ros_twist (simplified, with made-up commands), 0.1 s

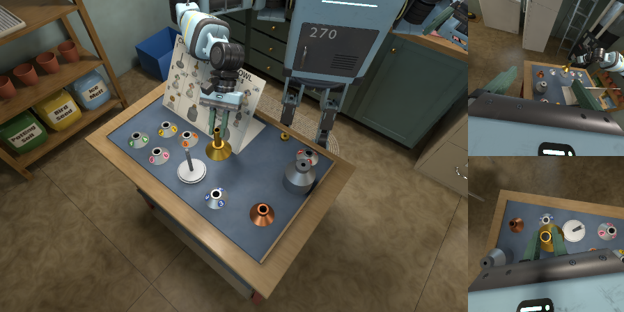R 570 -335 268, 56 -4 -83, -8 -100 0, 22. L 422 184 521, 64 -66 -39, -67 -73 13, 110. Base. Camera 1064 -186 903, -55 -11 -83, -19 98 0

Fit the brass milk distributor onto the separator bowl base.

right_twist: {linear: {x: 0.007, y: -0.005, z: 0.009}, angular: {x: 0.00, y: 0.00, z: 0.00}}
right_gripper: {position: 0.000}
left_twist: {linear: {x: 0.000, y: 0.000, z: 0.000}, angular: {x: 0.00, y: 0.00, z: 0.00}}
left_gripper: {position: 0.110}
cmd_vel: {linear: {x: 0.000, y: 0.000}, angular: {z: 0.00}}
